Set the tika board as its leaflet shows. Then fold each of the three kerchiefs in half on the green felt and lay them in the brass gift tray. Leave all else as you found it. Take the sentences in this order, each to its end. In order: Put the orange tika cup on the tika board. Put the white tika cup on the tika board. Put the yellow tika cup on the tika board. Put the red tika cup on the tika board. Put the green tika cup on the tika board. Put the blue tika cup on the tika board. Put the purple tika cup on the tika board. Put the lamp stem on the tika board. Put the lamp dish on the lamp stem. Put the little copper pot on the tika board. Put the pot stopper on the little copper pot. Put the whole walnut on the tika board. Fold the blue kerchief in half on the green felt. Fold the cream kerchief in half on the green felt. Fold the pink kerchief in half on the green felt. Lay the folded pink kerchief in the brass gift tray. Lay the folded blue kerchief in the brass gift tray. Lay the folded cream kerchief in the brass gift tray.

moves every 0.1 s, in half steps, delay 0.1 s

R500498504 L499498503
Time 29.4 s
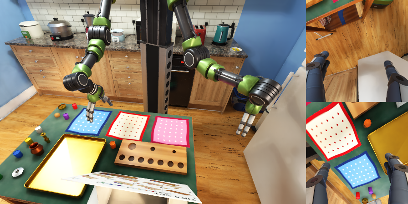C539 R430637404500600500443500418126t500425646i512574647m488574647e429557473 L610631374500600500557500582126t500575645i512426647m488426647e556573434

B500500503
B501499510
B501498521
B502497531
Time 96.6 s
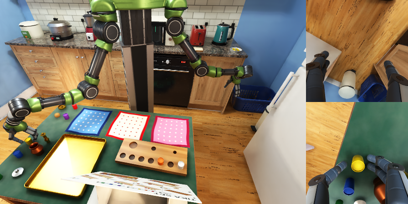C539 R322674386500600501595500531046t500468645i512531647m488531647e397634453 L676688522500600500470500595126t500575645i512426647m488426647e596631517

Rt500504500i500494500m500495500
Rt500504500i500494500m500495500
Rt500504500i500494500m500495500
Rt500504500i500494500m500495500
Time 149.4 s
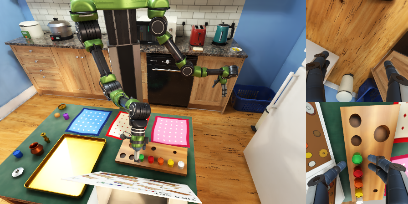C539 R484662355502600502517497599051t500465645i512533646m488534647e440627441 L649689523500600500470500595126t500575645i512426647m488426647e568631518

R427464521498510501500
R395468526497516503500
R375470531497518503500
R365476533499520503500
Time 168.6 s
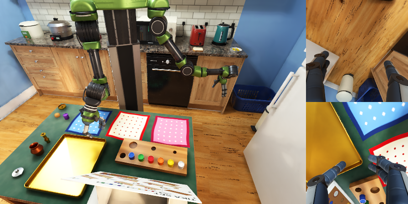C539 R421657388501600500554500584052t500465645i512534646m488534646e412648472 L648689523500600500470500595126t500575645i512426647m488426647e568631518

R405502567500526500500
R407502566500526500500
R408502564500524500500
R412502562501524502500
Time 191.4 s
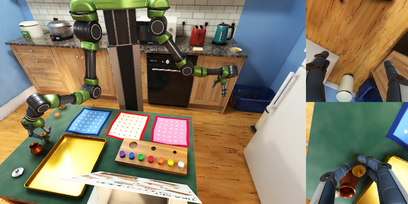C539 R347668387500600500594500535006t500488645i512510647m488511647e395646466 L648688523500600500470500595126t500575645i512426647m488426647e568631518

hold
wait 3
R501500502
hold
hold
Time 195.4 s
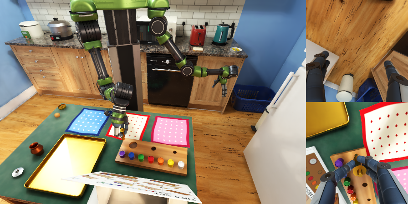C539 R463653379499600500534500594004t500489645i512508646m488511647e428641458 L649689523500600500470500595126t500575645i512426647m488426647e568631518

R638496475499480498500
R635498473499482498500
R631498475499482498500
R627498474499484498500
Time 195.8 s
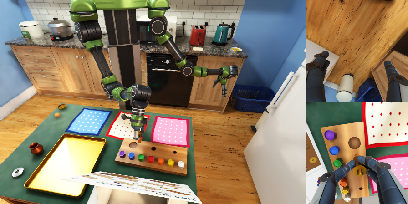C539 R485653374499600500523500597004t500489645i512508646m488511647e440634452 L649689523500600500470500595126t500575645i512426647m488426647e568631518

R619498475499484498500
R612498475499486498500
R610500474499488498500
R607502473499488498500
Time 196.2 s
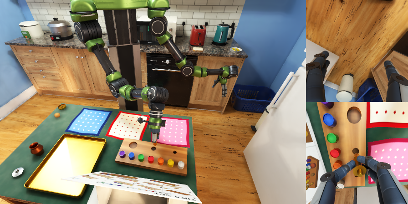C539 R505654370499600500515500599004t500489645i512508646m488511647e451625446 L649689523500600500470500595126t500575645i512426647m488426647e568631518

R604504474499490498500
R593506474499490498500
R571508480
R548510486
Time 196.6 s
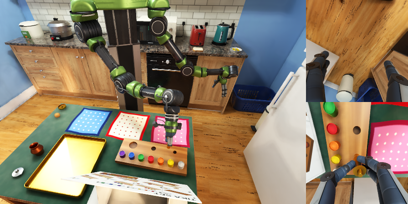C539 R523655366499600501508499600004t500489645i512508646m488511647e461613441 L649689523500600500470500595126t500575645i512426647m488426647e568631518

R525514493499498498500
R510518498
R502516499
R498514501
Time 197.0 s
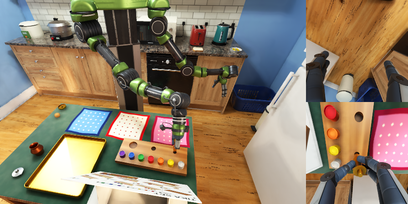C539 R529657364500600501507499600004t500489645i512508646m488511647e466606439 L649689523500600500470500595126t500575645i512426647m488426647e568631518

Ri500494497m500486494
hold
hold
hold
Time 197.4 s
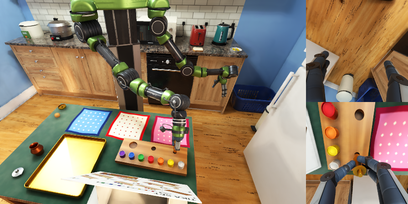C539 R529660363500600500507500600004t500489645i512508646m488511647e466606439 L649689523500600500470500595126t500575645i512426647m488426647e568631518

hold
hold
hold
R494494502
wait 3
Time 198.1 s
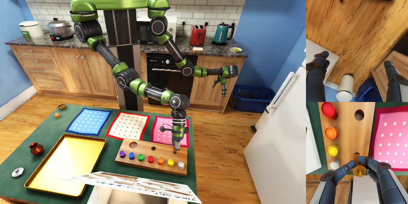C539 R529659364500600500507500600004t500489645i512508646m488511647e465607439 L649689523500600500470500595126t500575645i512426647m488426647e568631518

hold
R496500501501500497500
R496502500505500496500
R495506498507500495500
R495506498509500495500
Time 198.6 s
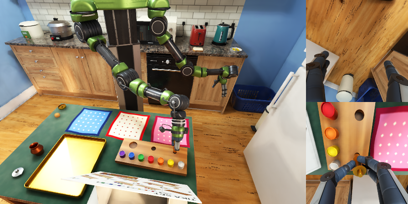C539 R529660363501600502507498600004t500489645i512508646m488511647e465607439 L649689523500600500470500595126t500575645i512426647m488426647e568631518

R495506498508500493500
R495504498508500493500
R494504500
hold
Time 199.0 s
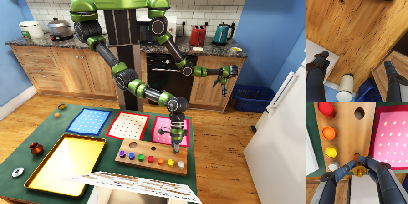C539 R529661363505600506506494600004t500489645i512508646m488511647e464606437 L649689523500600500470500595126t500575645i512426647m488426647e568631518

hold
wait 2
R499498503
R499500503502500499500
R499500503
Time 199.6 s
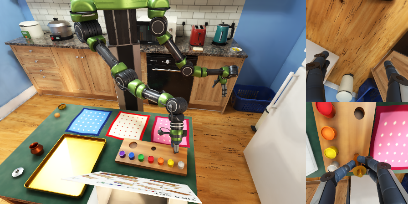C539 R528662363505600507506493600004t500489645i512508646m488511647e464606437 L649689523500600500470500595126t500575645i512426647m488426647e568631518

R499502503
R496502501
R496504501
R496504501
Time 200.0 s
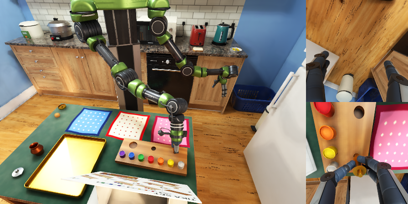C539 R529662363505600508506492599004t500489645i512508646m488511647e464606436 L649689523500600500470500595126t500575645i512426647m488426647e568631518

R496506501
R497506503
R497506503
R497506503
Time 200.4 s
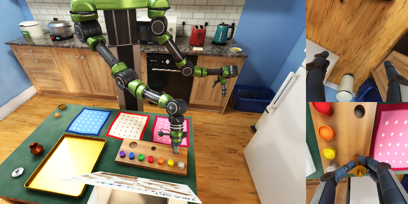C539 R529664363505600508506492599004t500489645i512508646m488511647e464606436 L649689523500600500470500595126t500575645i512426647m488426647e568631518

R496506501
R496506501i500494498m500485493
hold
hold
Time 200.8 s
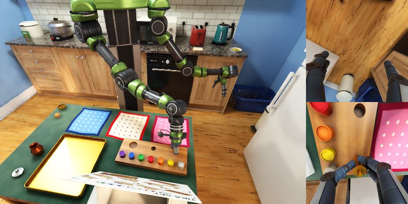C539 R529665363505600508506492599004t500489645i512508646m488510647e464606436 L649689523500600500470500595126t500575645i512426647m488426647e568631518

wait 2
R497502503
R497504503
R497506503
R496508501
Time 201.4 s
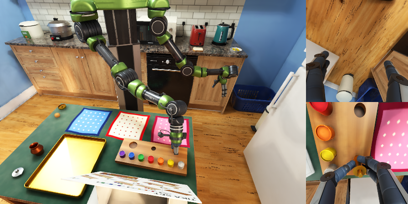C539 R529666363506600508506492599004t500489645i512508646m488510647e464606436 L649689523500600500470500595126t500575645i512426647m488426647e568631518

R496510501
hold
R497512503
hold
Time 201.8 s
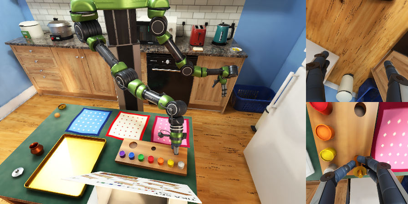C539 R529666363506600508506492599003t500489645i512508646m488510647e464605436 L648689524500600500470500595126t500575645i512426647m488426647e568631518

hold
hold
R494508502
R494504502
R495500504
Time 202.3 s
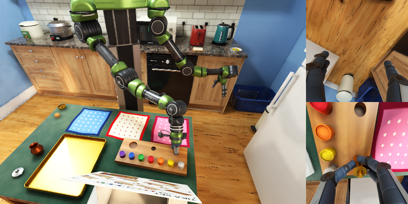C539 R529666363506600508506492599003t500489645i512508646m488510647e464605436 L648689524500600500470500595126t500575645i512426647m488426647e568631518

R495496504
R497494503
R497492503
hold
